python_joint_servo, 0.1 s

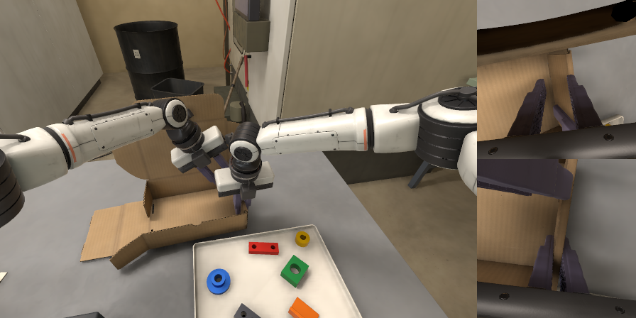R joints 91 20 -111 82 87 -65 60, 536 -90 26, 15 1 -99, 7 -100 0, 9. L joints 87 4 -102 47 114 -59 41, 606 -58 77, 8 -44 -89, 6 -89 44, 33. Torso joints 355. Base. Head -10 40. Camera 148 -14 535, 76 -13 -64, -17 -98 0
right.servo_j([1.597, 0.355, -1.936, 1.439, 1.510, -1.142, 1.048])
right.gripper.move(0.009)
left.servo_j([1.519, 0.061, -1.777, 0.815, 1.996, -1.029, 0.709])
left.gripper.move(0.033)
torso.move(0.355)
base.move(0.000, 0.000, 0.000)
head.move(-0.175, 0.696)

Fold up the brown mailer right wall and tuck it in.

right.servo_j([1.592, 0.347, -1.938, 1.428, 1.515, -1.144, 1.044])
right.gripper.move(0.008)
left.servo_j([1.524, 0.011, -1.804, 0.771, 1.960, -1.064, 0.745])
left.gripper.move(0.030)
torso.move(0.353)
head.move(-0.174, 0.695)
